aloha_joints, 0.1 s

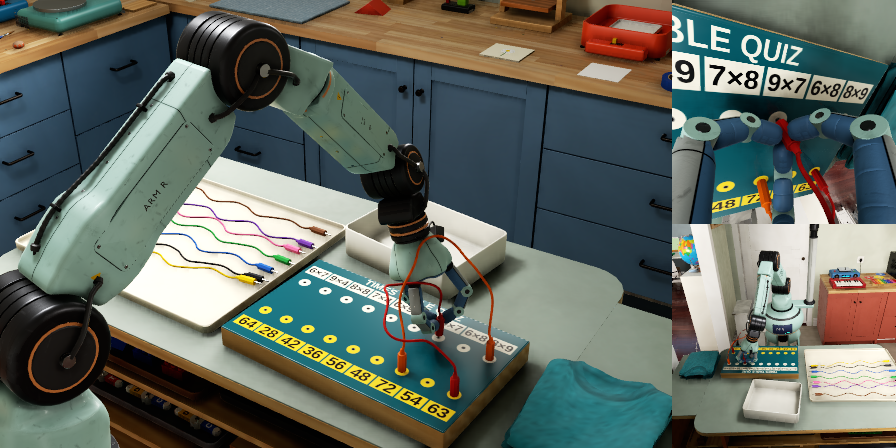R joints 13 37 92 -28 42 117, 503 -208 861, -2 -35 -94, -32 -89 34, 10, tips 0 -10 130, 13 5 131, -13 6 132. Torso joints 249. Base. Camera -496 -724 1669, 71 50 -49, 57 -82 -2
[0.221, 0.639, 1.612, -0.486, 0.738, 2.045, 0.07, 0.000, -0.010, 0.130, 0.013, 0.005, 0.131, -0.013, 0.006, 0.132, 0.249, 0.000, 0.000, 0.000]

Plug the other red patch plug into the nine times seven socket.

[0.296, 0.643, 1.572, -0.194, 0.740, 1.869, 0.00, 0.000, -0.009, 0.130, 0.006, 0.004, 0.128, -0.007, 0.003, 0.129, 0.249, 0.000, 0.000, 0.000]
